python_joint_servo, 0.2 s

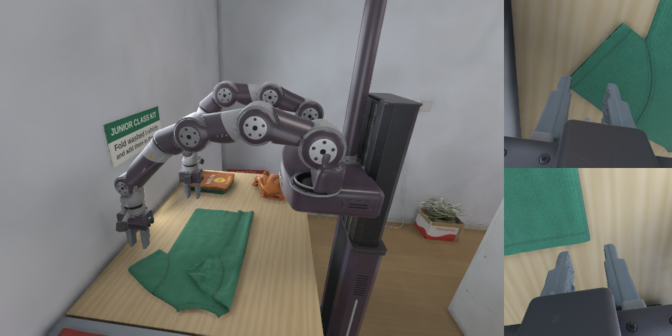R joints -5 67 10 74 0 30 -85, 530 -151 87, -1 0 -100, 100 0 -1, 34. L joints -2 74 15 46 0 42 -89, 599 175 87, 4 0 -100, -100 1 -4, 35. Torso joints 843. Base. Camera 159 764 647, 11 -91 -40, -99 -12 2
right.servo_j([-0.080, 1.172, 0.171, 1.285, -0.002, 0.522, -1.488])
right.gripper.move(0.034)
left.servo_j([-0.028, 1.294, 0.261, 0.802, -0.007, 0.741, -1.552])
left.gripper.move(0.035)
torso.move(0.843)
base.move(0.000, 0.000, 0.000)

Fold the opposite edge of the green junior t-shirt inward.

right.servo_j([-0.080, 1.167, 0.174, 1.292, -0.002, 0.518, -1.487])
left.servo_j([-0.028, 1.286, 0.266, 0.810, -0.007, 0.735, -1.552])
